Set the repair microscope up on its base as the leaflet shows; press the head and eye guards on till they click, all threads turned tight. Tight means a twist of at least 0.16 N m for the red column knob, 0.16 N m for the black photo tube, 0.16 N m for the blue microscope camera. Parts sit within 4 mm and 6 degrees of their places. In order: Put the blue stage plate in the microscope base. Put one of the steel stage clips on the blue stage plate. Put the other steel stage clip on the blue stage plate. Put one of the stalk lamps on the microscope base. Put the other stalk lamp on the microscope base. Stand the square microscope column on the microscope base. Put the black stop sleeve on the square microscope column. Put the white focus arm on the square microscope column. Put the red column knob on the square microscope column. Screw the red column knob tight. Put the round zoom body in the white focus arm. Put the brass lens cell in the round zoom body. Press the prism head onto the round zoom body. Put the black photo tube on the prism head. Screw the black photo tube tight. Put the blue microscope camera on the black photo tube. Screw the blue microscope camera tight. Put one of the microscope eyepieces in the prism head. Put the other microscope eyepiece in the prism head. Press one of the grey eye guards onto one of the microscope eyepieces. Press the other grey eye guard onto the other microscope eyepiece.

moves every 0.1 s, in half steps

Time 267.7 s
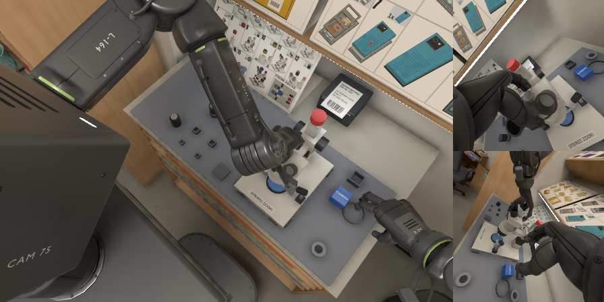C565 R563652284489597523459474588045t512511604i520568605m505568605r492534555l482533550e566592185 L527662323501600503433503426064t512500604i520423605m506422605r492466552l482467547e472580357

L494424499r500500503l501500501e489410481
L483436506500496500500r500500502e481424488
L468456517500492500500l500500501e472448501
L446480535500486500500r500500501l500500501e460466515
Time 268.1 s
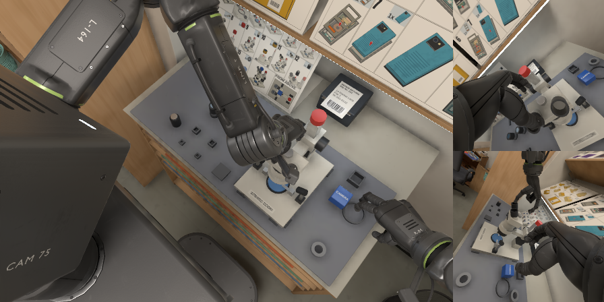C565 R563652284489597523459474587045t512511604i520568605m505568605r492534555l482533550e566592186 L525652324502600503434503425063t513499604i520423605m505423605r492466555l482467548e469567355

L425500550498482501500l500500501e454468517
L406514565498478501500l500500501e443476526
L394524572498474501500l500500501e431492537
L386532574500472500500l500500501e424510544
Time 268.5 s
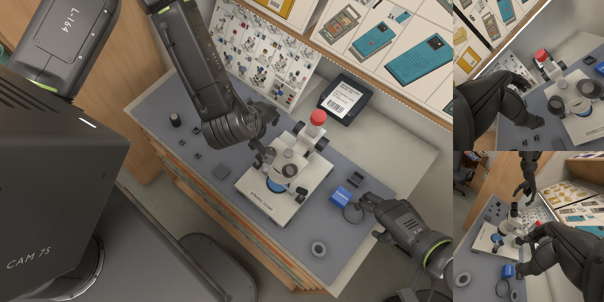C565 R563652284489597523459474587045t512511604i520568605m505568605r492534555l482533550e566592186 L511653334501600502443502418063t513498604i520423605m505423605r492466555l482467549e459563360

L385540577500470500500e419522547
L387548576500470500500e418532546
L391556574499470503500e419540540
L391564571499470503500e412556540
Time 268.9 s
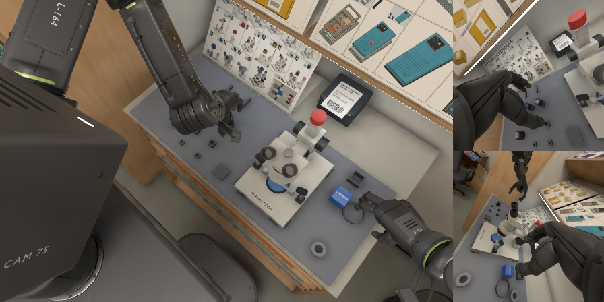C565 R562652284489597523459474587045t512511604i520568605m505568605r492534555l482533550e566592185 L493661348501600502458502409063t513498604i520423605m505423605r492466555l482467550e445567368

L395570569498470501500e396576540
L398576567500470500500e378598537
L400582566500472500500e372604524
L400588563500472500500e370604509
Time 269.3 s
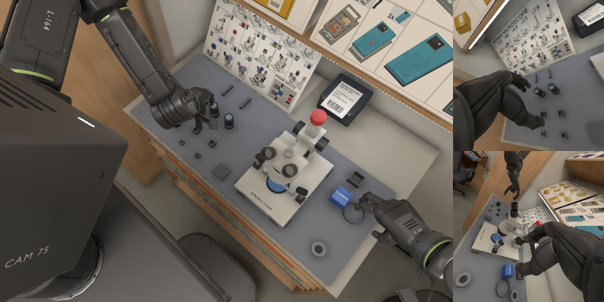C565 R562652284489597523459474587045t512511604i520568605m505568605r492534555l482533550e566592185 L476673359501600501475501403063t513498604i520423605m505423605r492466555l482467550e426582374

Re501502502 L405590563500472500500e378600495
L408590561500470500500e386592483
L412588559500470500500e403582475
L417580553500474500500e417568471
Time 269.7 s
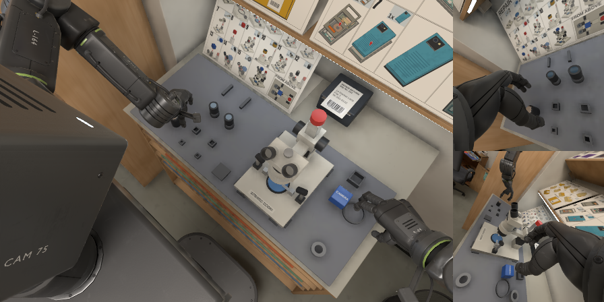C565 R562652284489597523459474588045t512511604i520568605m505568605r492534555l482533550e566592186 L461689370500600500491500400063t513498604i520423605m505423605r492466555l482467550e406598373

L428570547500478500500e437554473
L443554537502484499500e453540477
L458540528502488499500e471530483
L474524516502492499500e482518490
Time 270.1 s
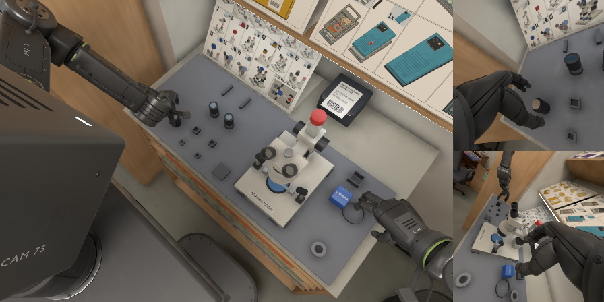C565 R562652284489597523459474588045t512511604i520568605m505568605r492534555l482533550e566591186 L451699377500600500502500400063t513498604i520423605m505423605r492466555l482467550e396605369

hold
hold
hold
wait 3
L501498497
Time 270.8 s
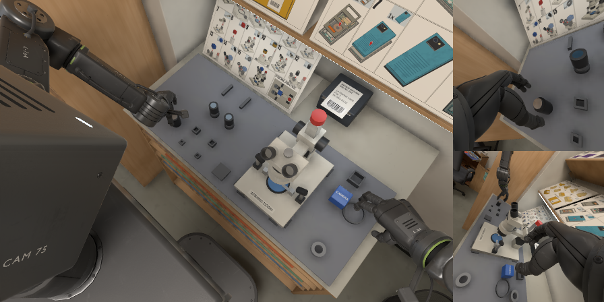C565 R562652284489597523459474588045t512511604i520568605m505568605r492534555l482533550e566592186 L449701378501600500504500400063t513498604i520423605m505423605r492466555l482467550e395607368

hold
hold
L502500499
hold
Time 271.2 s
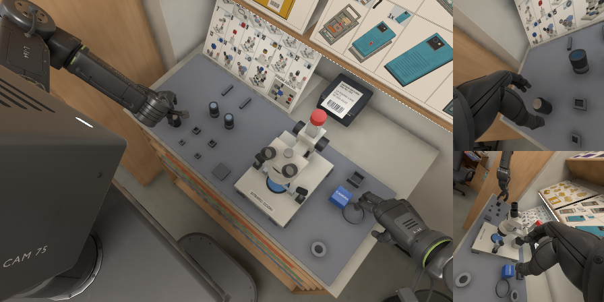C565 R562652284489597523459474588045t512511604i520568605m505568605r492534555l482533550e566592186 L450701378501600500504500400063t513498604i520423605m505423605r492466555l482467550e396607368

hold
hold
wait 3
L497518499t500493500i500505500m500505500
L497534499e510528496
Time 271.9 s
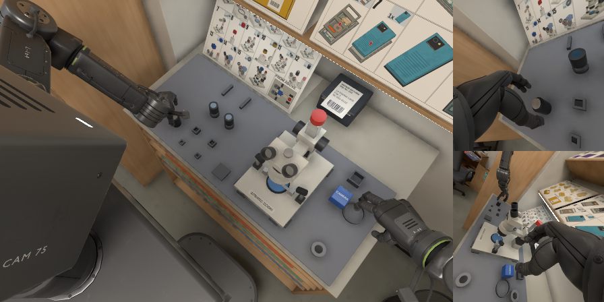C565 R562652284489597523459474588045t512511604i520568605m505568605r492534555l482533550e566592186 L450702378501600500504500400058t513496604i520425605m505425605r492466555l482467550e396607368

L497542499498500501500i500505500m500505500
L497538499t500494500i500505500m500505500
L497524499t500495500i500505500m500505500
L498512497t500495500i500505500m500505500
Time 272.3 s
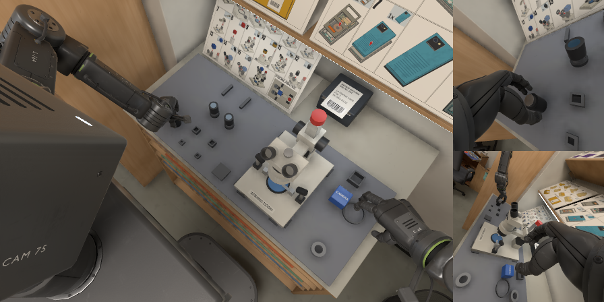C565 R562652284489597523459474588045t512511604i520568605m505568605r492534555l482533550e566591186 L450708378500600500504500400044t513489604i520431605m505431605r492466555l482467550e398611368

Lt500496500i500505500m500505500
L499500498t500496500i500505500m500505500
Li500505500m500505500
Lt500496500i500505500m500505500
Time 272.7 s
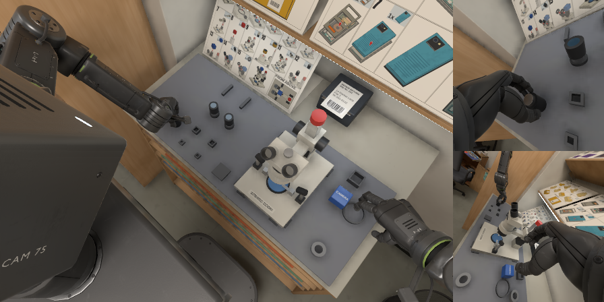C565 R562652284489597523459474588045t512511604i520568605m505568605r492534555l482533550e566591186 L450708378500600500504500400035t513485604i520437605m505437605r492466555l482467550e398612368

Li500505500m500505500
Lt500497500i500505500m500505500
Lt500497500i500505500m500505500
Lt500496500i500506500m500505500
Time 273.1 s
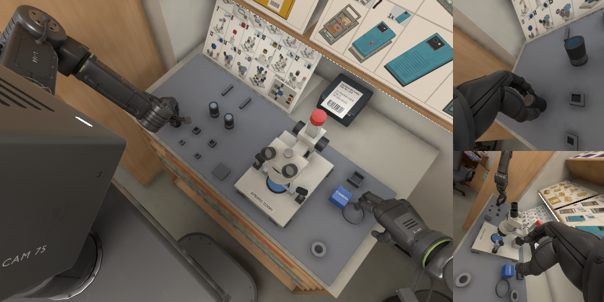C565 R562652284489597523459474588045t512511604i520568605m505568605r492534555l482533550e566591186 L450708378500600500504500400027t513482604i521442606m505442606r492466555l482467550e398612368

Lt500497499i499502499m500502499
Lt501489498i499505499m500505498r500500498l501500499
Lt502481495i498508497m500508496l501500498
Lt502479494i499510497m500509496r500500497
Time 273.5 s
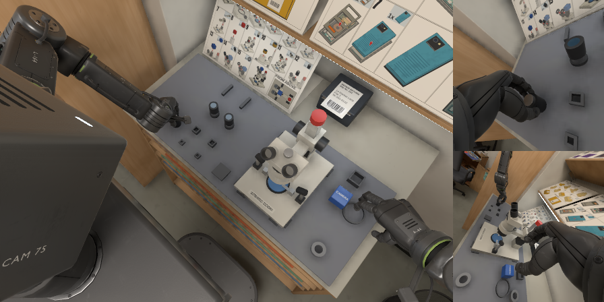C565 R562652284489597523459474588045t512511604i520568605m505568605r492534555l482533550e566591186 L450709378500600500504500400025t513481604i520443605m505443605r492466554l482467548e398612368

Lt502479494i498511497m500510496l501500498
Lr500500498l500500498
L503488498r500500498
L511470495501502502500i499511497r500500498l500500498
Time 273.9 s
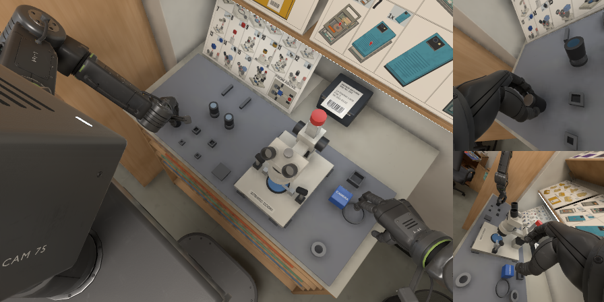C565 R562652284489597523459474588045t512511604i520568605m505568605r492534555l482533550e566591186 L450708378500600500504500400024t513481604i520443605m505444605r492466551l482467546e398612368

L531452490503506501500
L554440481502512499500t501479494r500500498l500499498
L576434475502514499500
L590430471500516500500e552486520
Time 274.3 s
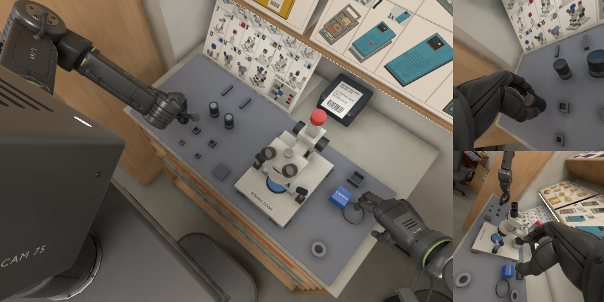C565 R562652284489597523459474588045t512511604i520568605m505568605r492534555l482533550e566591186 L460698375500600501498501400024t512481604i521443605m505444605r492466549l482466544e400610369

L601428469500516500500r500499498l500499499e568482524
L606428466500518500500e595462529
L606428463502518499500e617438529
L604426462502518499500e628420522
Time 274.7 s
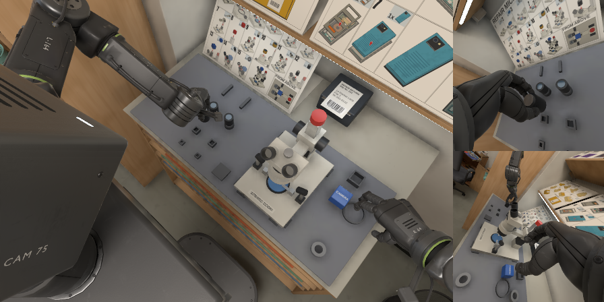C565 R562652284489597523459474588045t512511604i520568605m505568605r492534555l482533550e566592186 L478686369501600501488501401024t512481604i521443605m505444605r492465548l482465543e414604374

L600426457502518499500e622420512
L598424454500518500500t502479494r499499499e618420498
L594426447500518500500e615422488
Re501502502 L591424442500518500500e607426479
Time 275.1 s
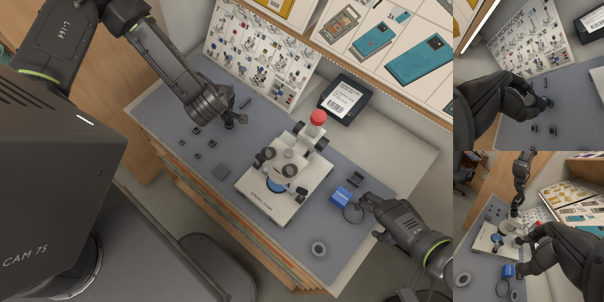C565 R562652284489597523459474588045t512511604i520568605m505568605r492534555l482533550e566591186 L495673361501600501477502403024t512481604i521443605m505444605r491465547l482465543e434590374

L588424437502518499500e608416466
L584424430502518499500e609402452
L579424426502518499500e609388436
L575424419500518500500e598388423
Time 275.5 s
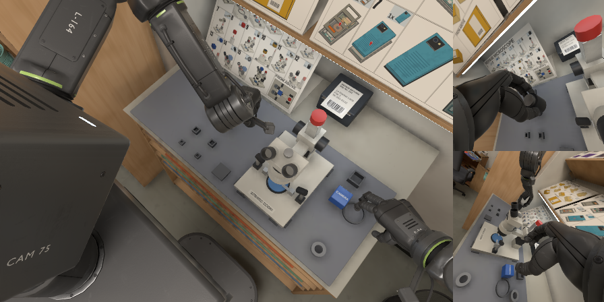C565 R563652284489597523459474588045t512511604i520568605m505568605r492534555l482533550e566592186 L509661349502600502467503406024t512481604i521443605m505444605r491464547l482465543e453575367

L569426418500516500500e582408424
L567428414500516500500e564434433
L564438416500516500500e554458443
L558450422500516500500e548476452
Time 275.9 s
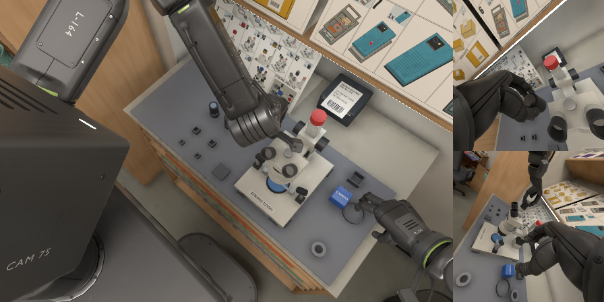C565 R563652284489597523459474588045t512511604i520568605m505568605r492534555l482533550e566592186 L521649335502600503458503409024t512481604i521443605m505444605r491464547l482465543e465561355

L550472432500514500500e545490458
L540494447499512498500
L526516463
L515528479499506498500
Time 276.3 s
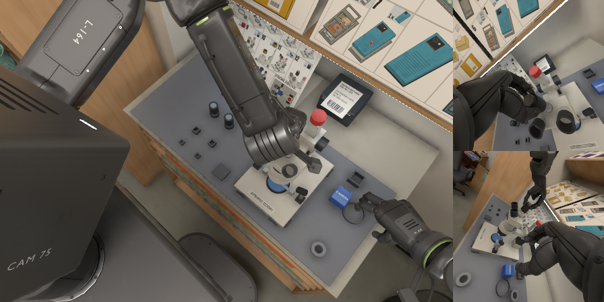C565 R563652284489597523459474588045t512511604i520568605m505568605r492534555l482533550e566592186 L528649326502600502453503412024t512481604i521443605m505444605r491464547l482465543e473561349

L505528490t503479494m500509497r500499500
L501518497
hold
hold
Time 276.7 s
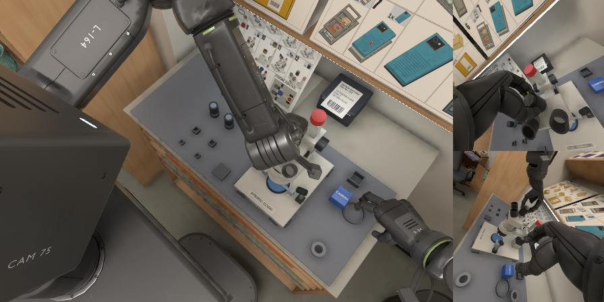C565 R563652284489597523459474588045t512511604i520568605m505568605r492534555l482533550e566592186 L529652325502600502452503412024t513481604i521443605m505443605r491464547l482465543e475564348

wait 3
L496498500
L494498501
hold
hold
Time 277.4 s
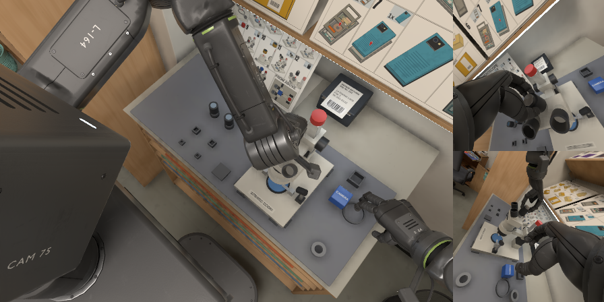C565 R563652284489597523459474588045t512511604i520568605m505568605r492534555l482533550e566592186 L529652325502600502452503412024t513481604i521443605m505443605r491464547l482465543e475564349

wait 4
L497500499499500498500
L496502498498500497500
L494506499
L494508499
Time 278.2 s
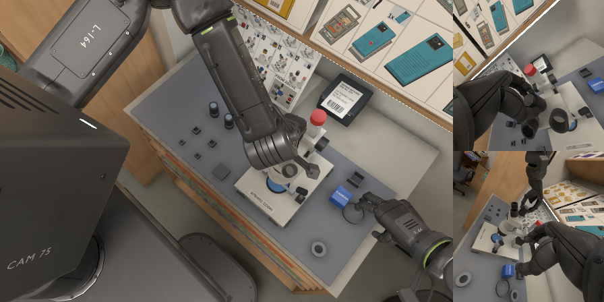C565 R563652284489597523459474588045t512511604i520568605m505568605r492534555l482533550e566592186 L529652325503600501452503412024t513481604i521443605m505443605r491464547l482465543e474564349

L496508500
L497506499
L498506501
L497508499
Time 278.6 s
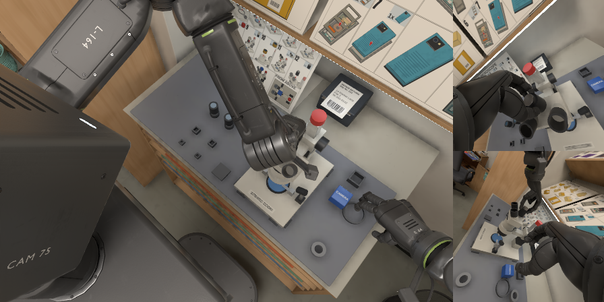C565 R563652284489597523459474588045t512511604i520568605m505568605r492534555l482533550e566592186 L528654325504600501452503412024t513481604i521443605m505443605r491464547l482465543e475565349

L497508499
L497508499
hold
hold
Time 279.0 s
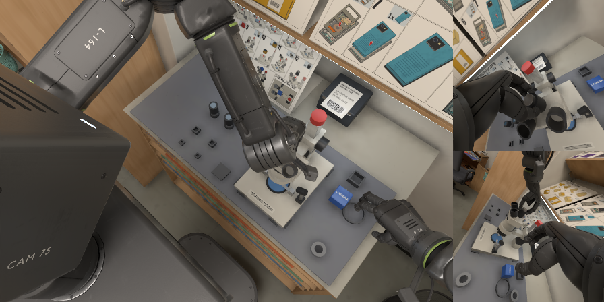C565 R563652284489597523459474588045t512511604i520568605m505568605r492534555l482533550e566592186 L529655325504600501452503412024t513480604i521443605m505443605r491464547l482465543e475566349

hold
L497500499500540500500
L497500499501580502500e445518555
L496500500504608502500e421526574
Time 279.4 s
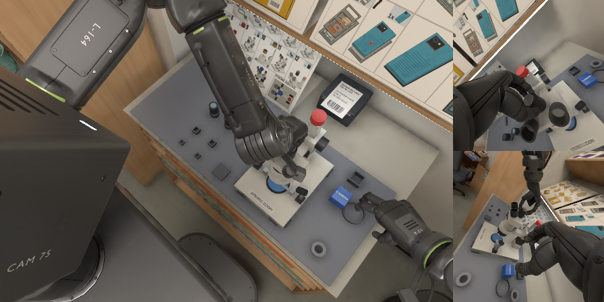C565 R563652284489597523459474587045t512511604i520568605m505568605r492534555l482533550e566592186 L529655325503600501430502428024t513480604i520443605m505443605r491464547l482465543e472567352

L497500502504616502500
L496500500503620501500e427494545
L496500500502620503500e435486532
L494500499502622503500
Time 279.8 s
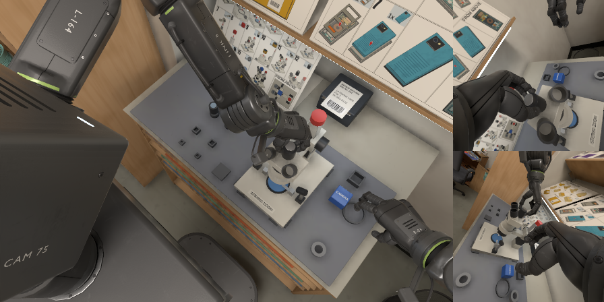C565 R562652284489597523459474587045t512511604i520568605m505568605r492534555l482533550e566592186 L529655325501600501402502481024t514480604i521443605m505444605r491464547l482465543e460567362

L497500499501616502500
L496500500500592500500
L497498502499564498500
L498498501500542500500
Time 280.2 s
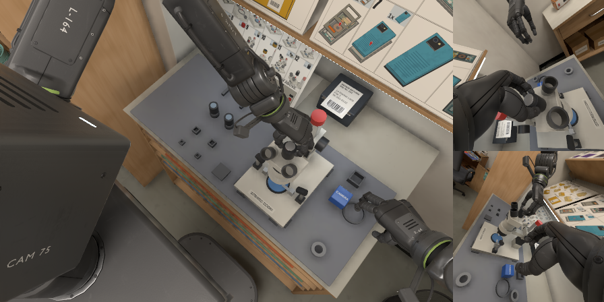C565 R563652284489597523459474588045t512511604i520568605m505568605r492534555l482533550e566592185 L529655325501600501407501537024t514480604i521443605m505443605r491464547l482465543e460558357

L497500499500534500500e527476467
L497500499500532500500e517494485
L494500501501532502500e506506499
L494500501502530503500
